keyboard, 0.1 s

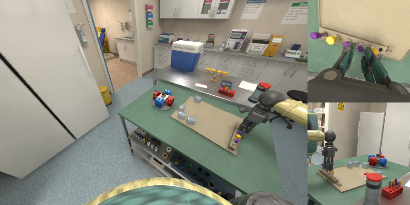R 581 543 399, 1 100 -1, 67 0 74, 27. Base. Head -12 40. Camera 646, 0 64 77, 100 0 0

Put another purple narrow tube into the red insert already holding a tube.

> f2
